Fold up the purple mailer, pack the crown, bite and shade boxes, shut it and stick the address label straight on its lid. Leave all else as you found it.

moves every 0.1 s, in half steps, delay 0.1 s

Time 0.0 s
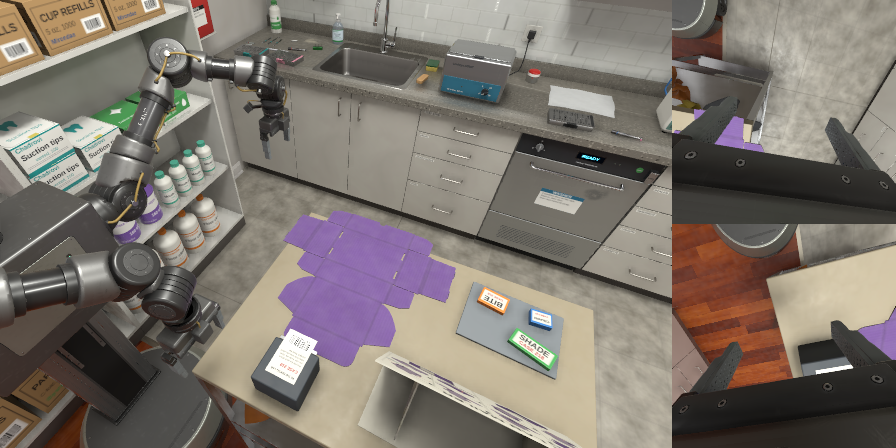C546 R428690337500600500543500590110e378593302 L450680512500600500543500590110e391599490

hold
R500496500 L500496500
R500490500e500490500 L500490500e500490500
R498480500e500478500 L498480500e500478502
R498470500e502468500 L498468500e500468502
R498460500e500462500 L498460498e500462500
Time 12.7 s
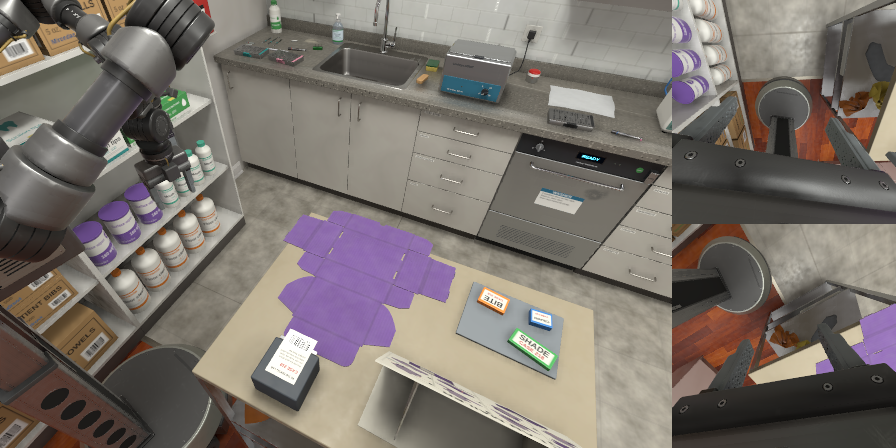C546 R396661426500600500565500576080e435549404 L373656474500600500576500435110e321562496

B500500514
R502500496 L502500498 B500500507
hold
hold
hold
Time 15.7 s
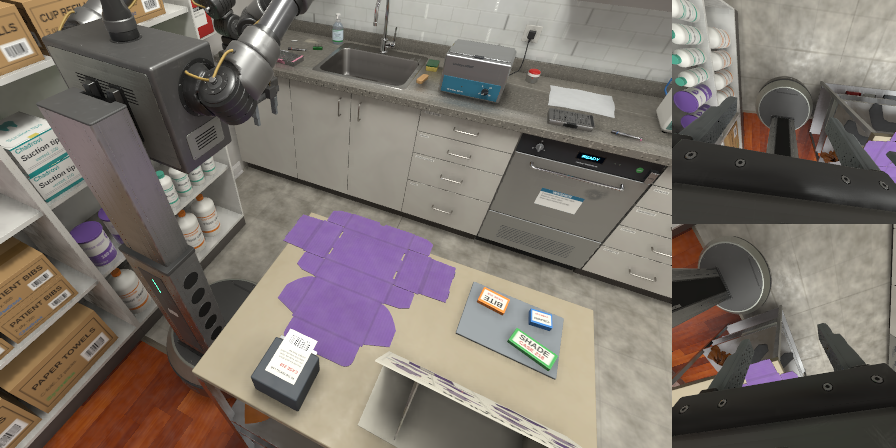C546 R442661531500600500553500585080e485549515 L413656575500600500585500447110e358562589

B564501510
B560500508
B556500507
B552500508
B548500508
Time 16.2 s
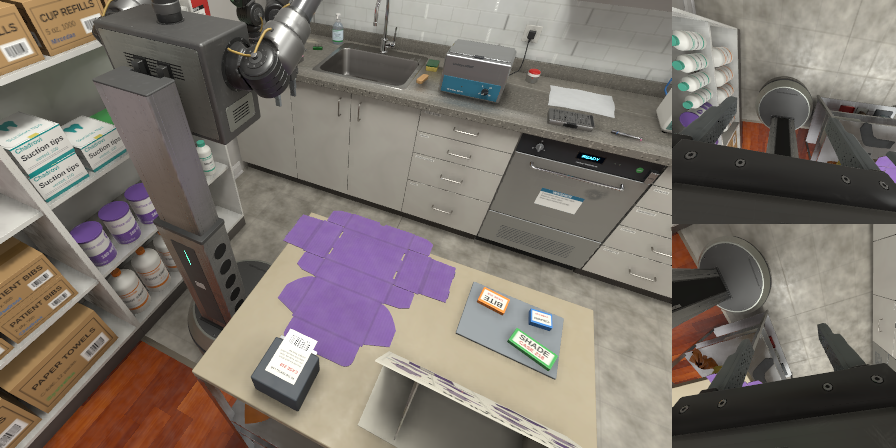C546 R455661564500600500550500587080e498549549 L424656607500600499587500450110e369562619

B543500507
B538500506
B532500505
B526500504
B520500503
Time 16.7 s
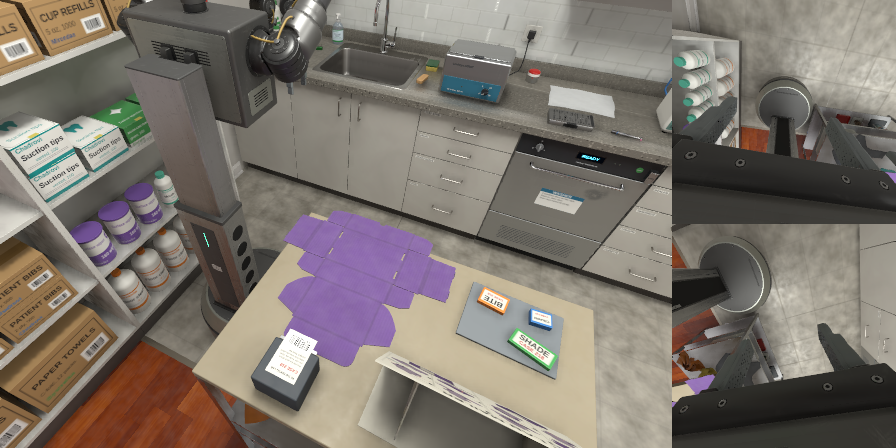C546 R463661586500600500548500588080e507549571 L431656628500600499588500452110e376562638

B513500502
B507500501
B504500498
B506500490
B512500478
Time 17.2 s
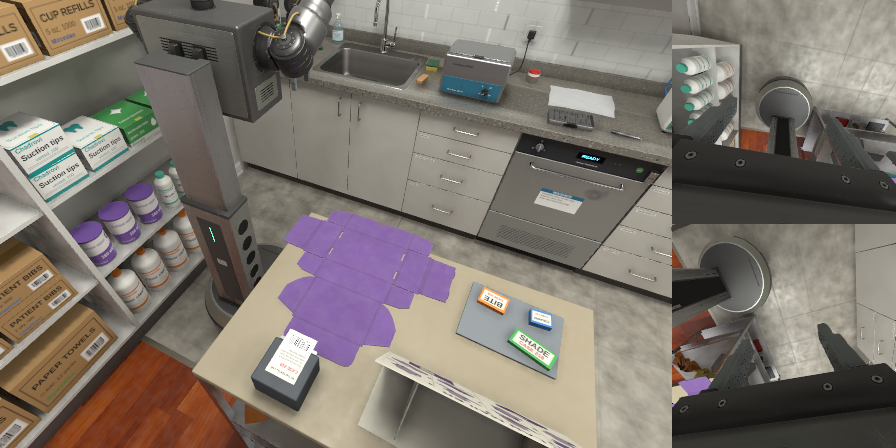C546 R465661592500600500547500588080e509549578 L433656634500600500588500453110e378562644

B519500467
L510504505 B525499457
B531499447
R506502501 B536498439
L502498498 B540498432
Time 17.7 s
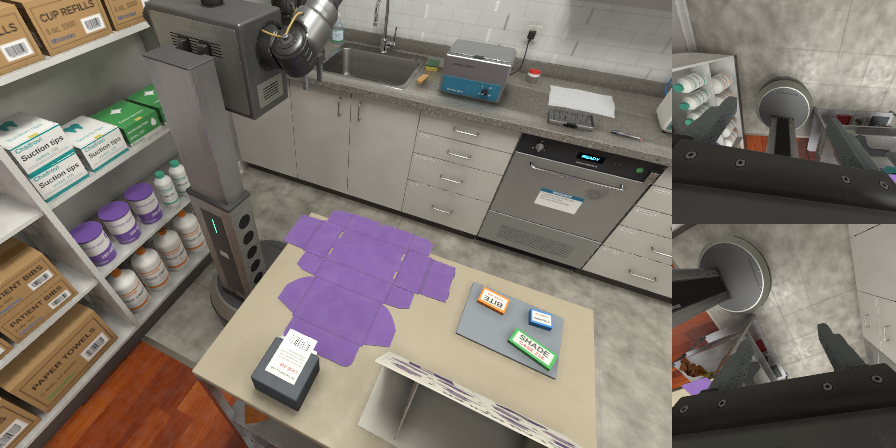C546 R479661593500600500558500581080e521549573 L453656638500600500581500441110e400562656

R502500496 B543497428
B546497424
L504502498 B547497423
B547497421
B547496420
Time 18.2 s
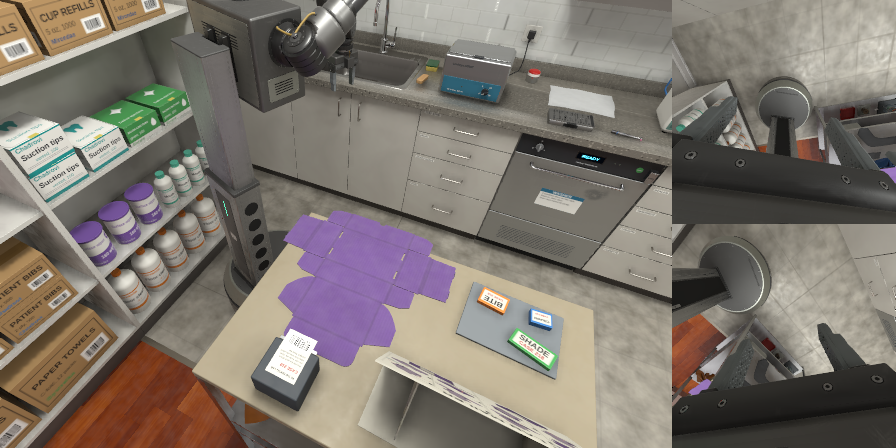C546 R509661588500600500578500562080e544549559 L497656640500600500562500422110e450562672

B545497424
B543497430
B539497435
B535498443
L496498500 B530498453
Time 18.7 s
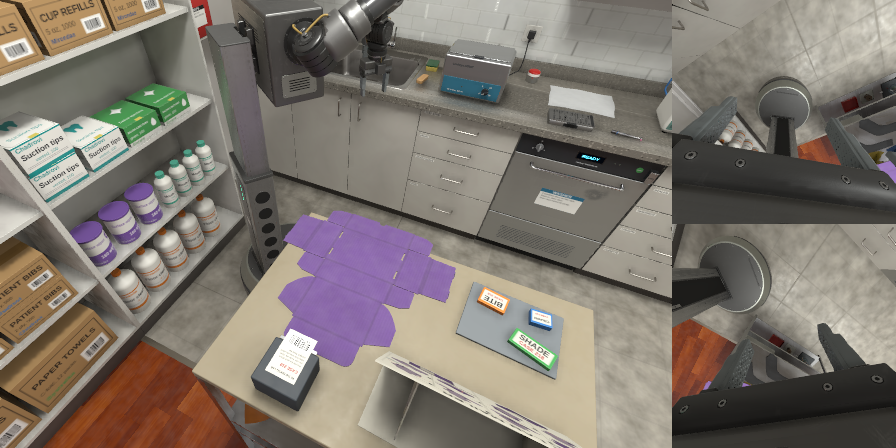C546 R538661576500600500593500538080e562549537 L540656629500600500538500407110e504562672

B524499461
B517499471
L494498501 B511499483
R494498501 B505499492
R496498504 L494498503
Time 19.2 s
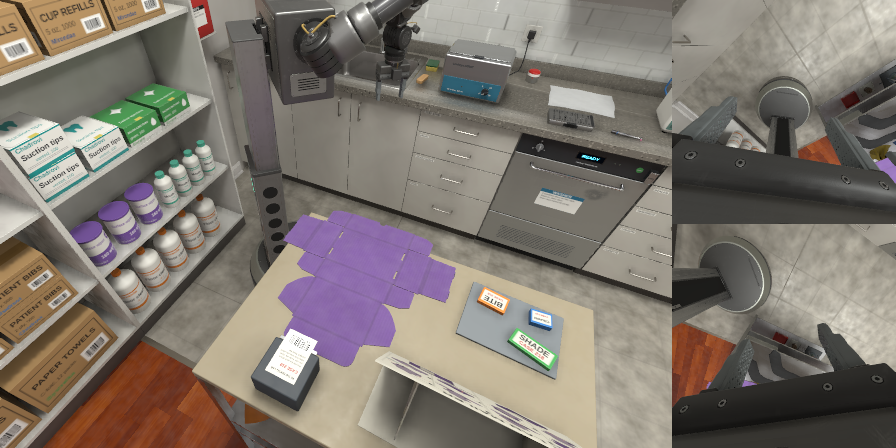C546 R550661567500600500597500525080e569549526 L559656620499600500525500403110e529562668

hold
hold
hold
hold
hold
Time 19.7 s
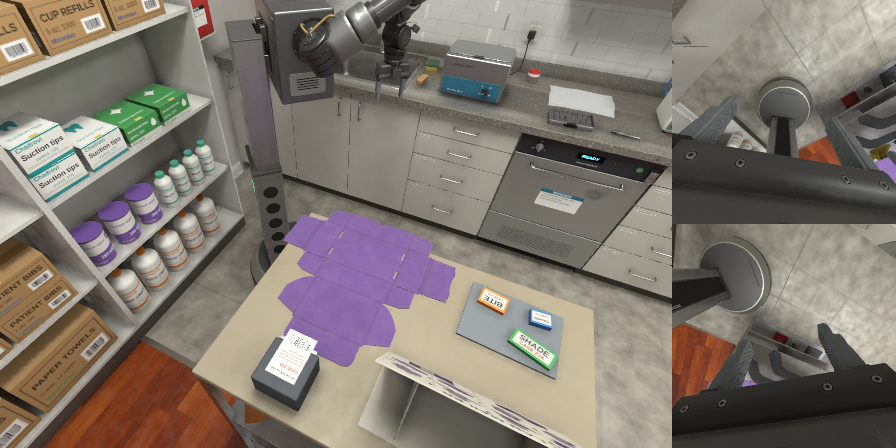C546 R549661568500600500597500525080e569549526 L558656620500600500525500403110e529562668

hold
hold
B500500500
B503500496
B509500488
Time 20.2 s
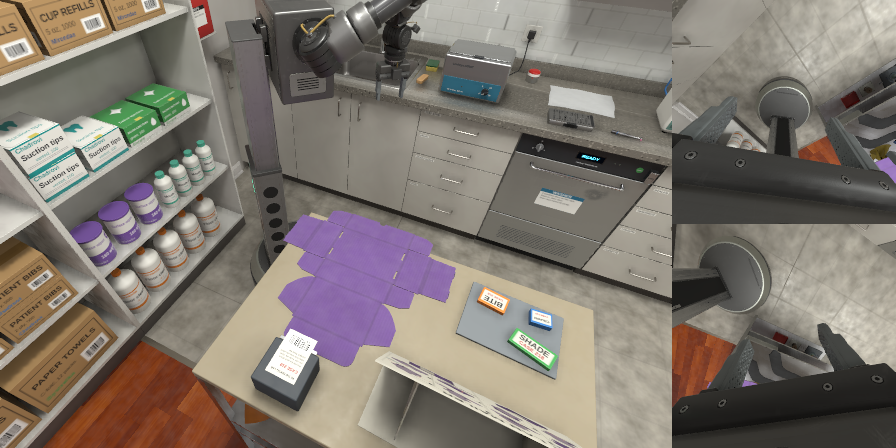C546 R549661568500600500597500525080e569549526 L558656620500600500525500403110e529562668

B516500479
B523500472
B529499465
R504502498 L506502499 B535499457
B540498450
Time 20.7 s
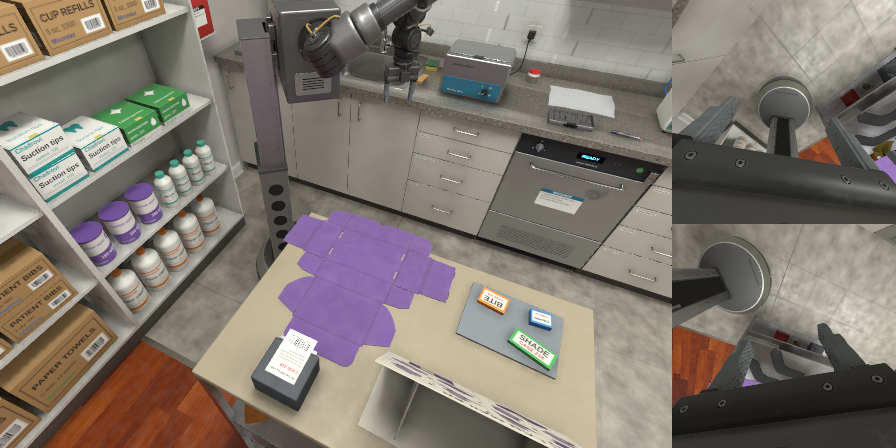C546 R559661561500600500599500516080e574549518 L572656612500600500515500401110e548562663

B545498443
L500500496 B550497435
B552497431
R502500496 B556496425
L500500496 B559496422
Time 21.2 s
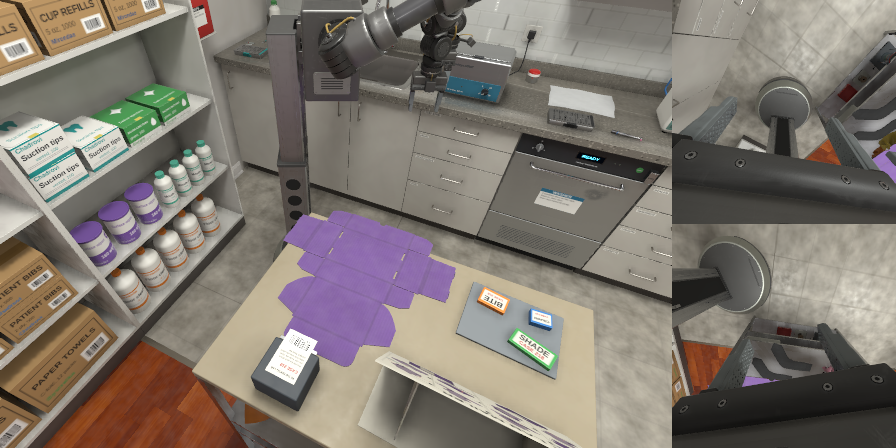C546 R580661543500600500600500493080e585549497 L605656589500600500493500400110e592562644

B561496420
B561495418
B561495417
B560495421
R496500498 B559496424
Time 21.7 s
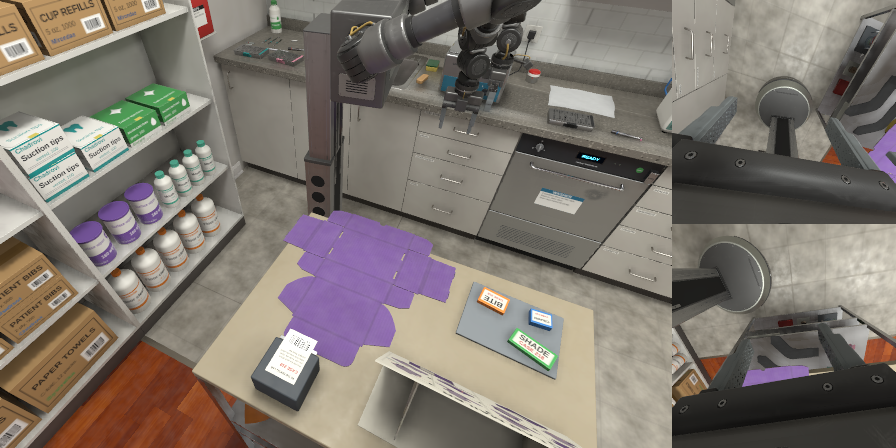C546 R600661510500600500593500463080e591549465 L638656547500600500462500407110e642562603

B557496425
B554496428
B551496431
B547496438
B542497445
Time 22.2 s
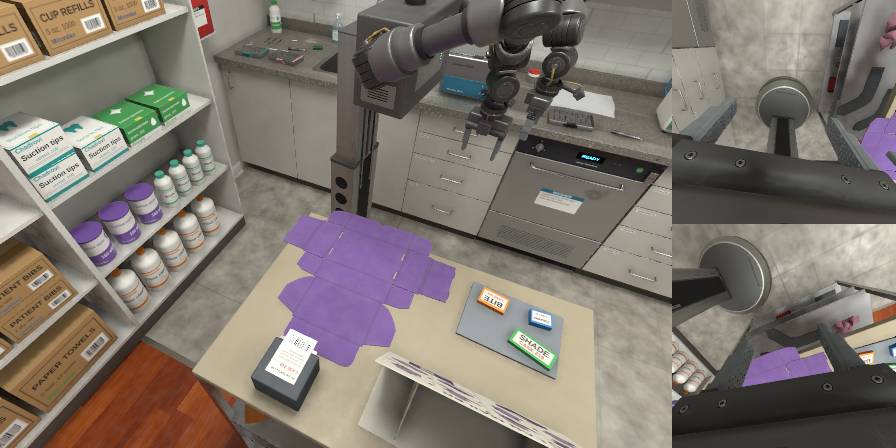C546 R609661477500600500579500438080e587549436 L656656501500600500438500422110e676562554

B538497452
B531498461
L499498506 B526498469
B519499478
R499498506 B513499486
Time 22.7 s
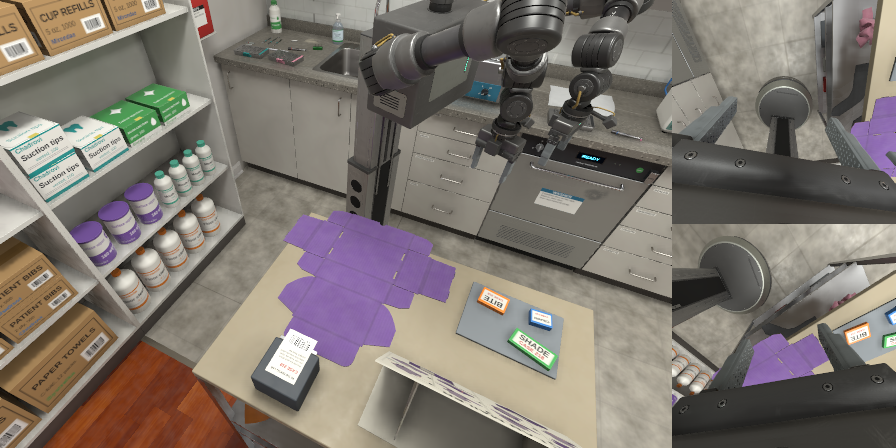C546 R609661454500600500566500425080e580549418 L659656469500600500425500434110e689562518

L499498506 B506499494
B501499495
B499499489
B499499478
B500499469
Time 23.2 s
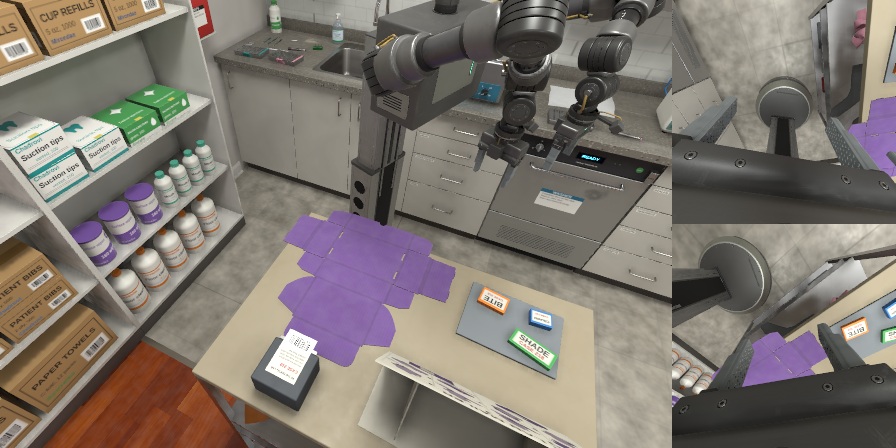C546 R609661451500600500563500423080e579549416 L660656465500600500423500437110e691562512

L497500494 B500499461
L497500494 B500499454
R498500498 B500499447
B500499441
B499499436
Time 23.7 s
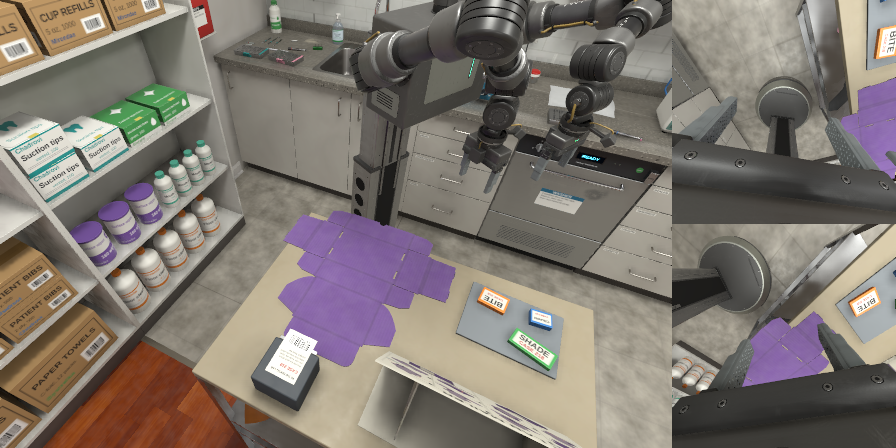C546 R595661445500600500551500414080e560549415 L647656450500600500414500449110e685562493

L498500500 B499499431
R498500500 B499499425
B499499422
L498500500 B499499420
B500499418
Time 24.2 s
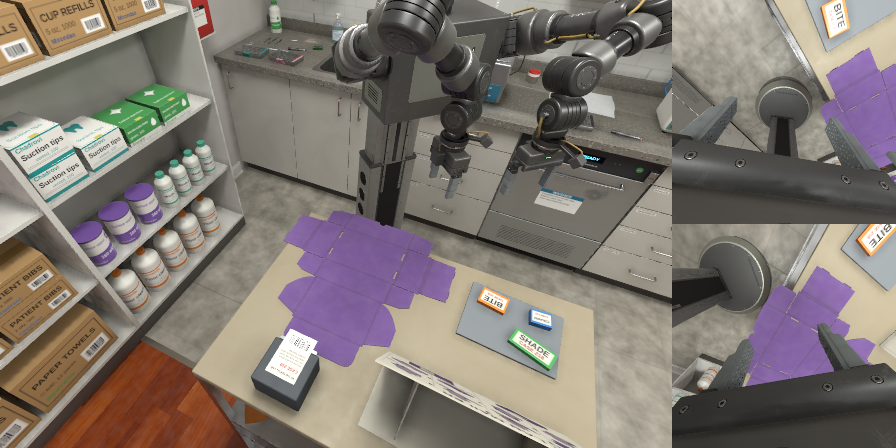C546 R569661440500600500526500404080e528549420 L622656432500600500403500474110e669562462

B499499418
B499499420
B499499420
B499499423
B498499428
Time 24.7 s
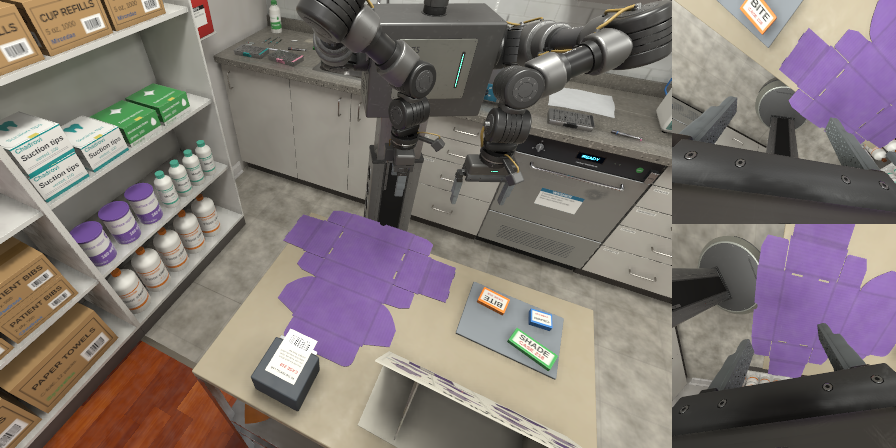C546 R539661444500600500495500400080e494549437 L587656419500600500400500505110e641562434

B499499430
B499498435
B499498444
B498498451
L504500500 B498498458
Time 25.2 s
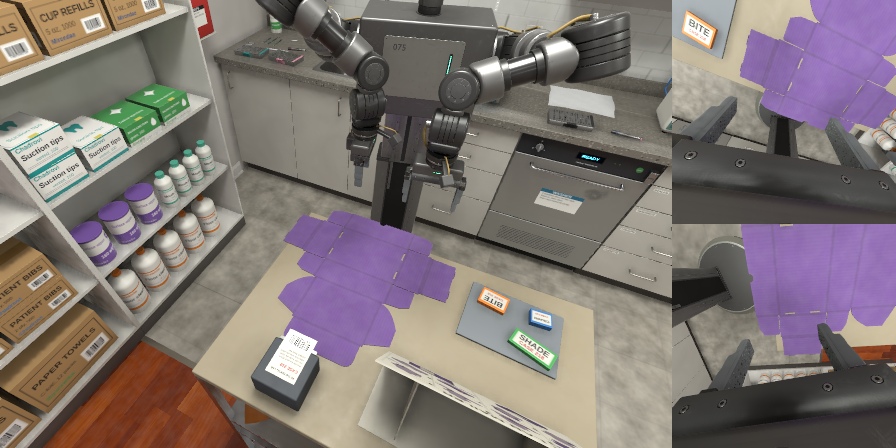C546 R517661453500600500471500404080e471549458 L556656418500600500404500529110e613562418

B499498466
B499498474
R502500498 B499498484
L504500498 B499498493
hold
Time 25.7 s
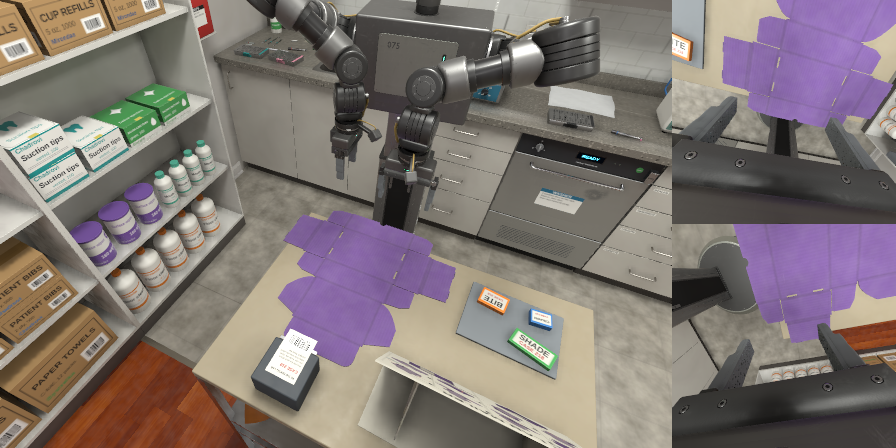C546 R507661459500600500460500408080e463549469 L543656420500600500409500540110e599562413

hold
hold
hold
hold
hold
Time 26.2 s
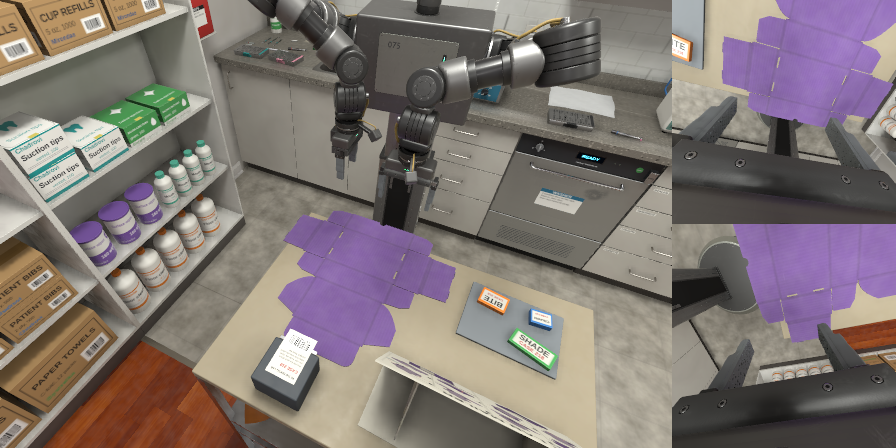C546 R508661459500600500460500409080e463549470 L543656420500600500409500541110e599562413

hold
hold
R523538506498500502500 L506544497500500500495 B500500500
R545576513494502503500 L509586493
R557594514492502503500 L511608489500502500500
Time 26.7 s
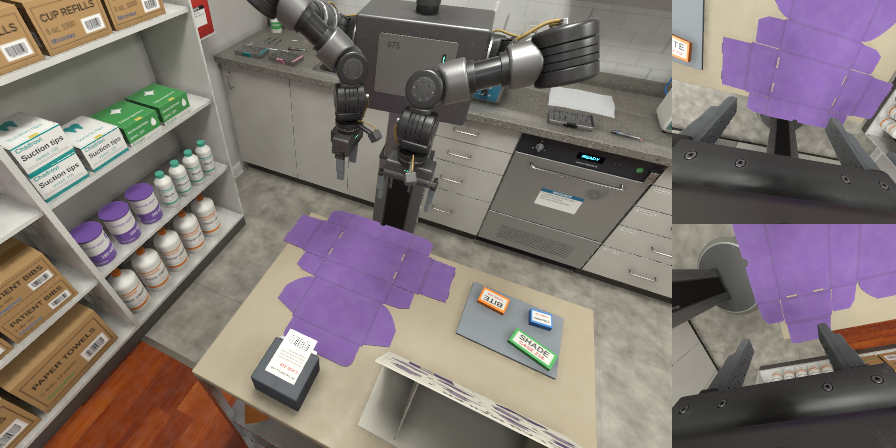C546 R509664460500600499460499409080e465551467 L543659420500600500409500541109e599564412

R557592512492502503500e593580439 L514606485
R557594514492502503500e586596445 L513606489
R557590516492502503500e565624452 L511602493500502502500
R554590518492500503500e548650463 L509602495
R551590517492500503500e541656476 L509602495498502500500
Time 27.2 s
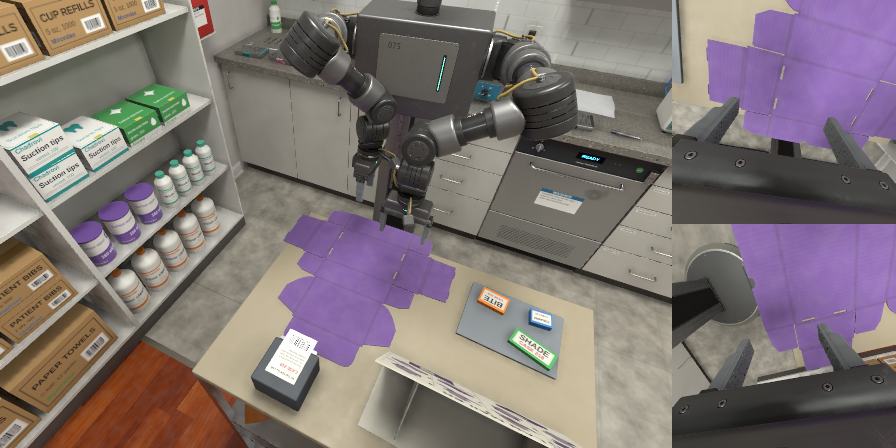C546 R524689463496600492458491410080e486577451 L547688417500600501409500542105e597585407

R537586510e531634491 L505592492
R525582507496502502500e526604501 L505582494e490558501
R512574503e511586507 L502572498e491556505
R506564503e491584513 L500560500e504560504
R500542504e485560511 L502540504e508550503
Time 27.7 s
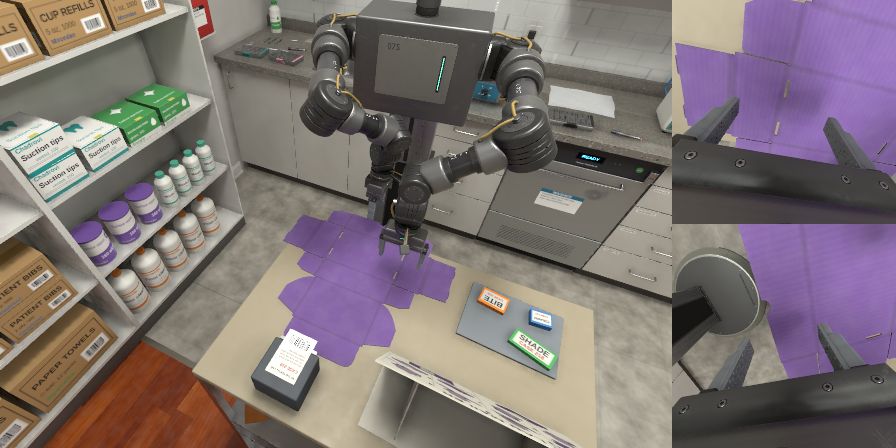C546 R534711466494599488457486411080e494610448 L548712415500600500410500543105e594603407

R498514500e493522505 L500512500
Re496500500
hold
hold
hold
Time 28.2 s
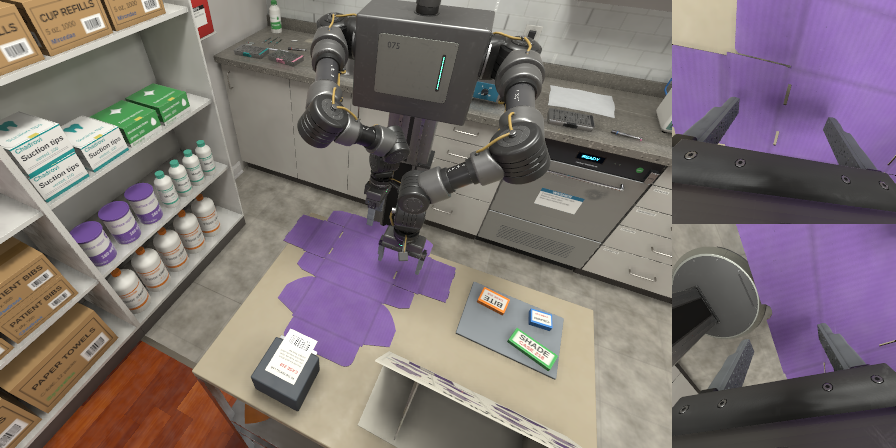C546 R533717466494599488457486411080e492617450 L548717415500600500410500543105e595609407

hold
R496508496498500502500 L500524500
R495518489 L500544500
R495522487496500502500 L500542500
R493520487496500502500 L500526498
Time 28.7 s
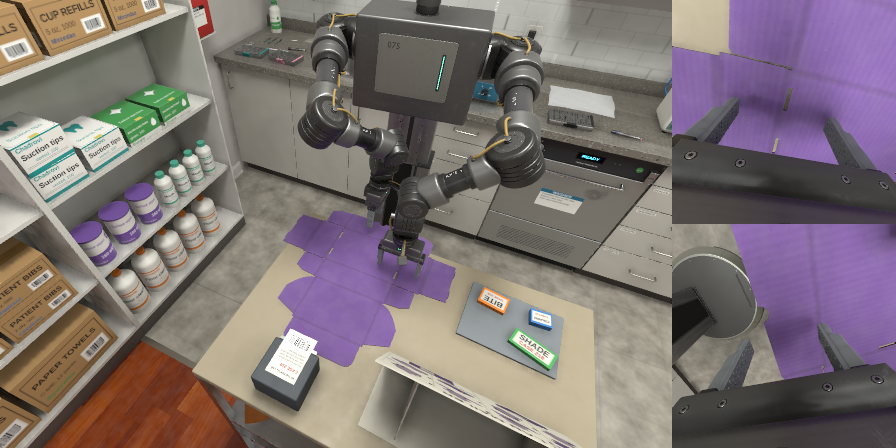C546 R533719465493599486457485411080e492618450 L548723416500600500410500543105e595613408

R495512491 L500516502
R498504498 L500512502
L500518502
L500522502
Le502522504
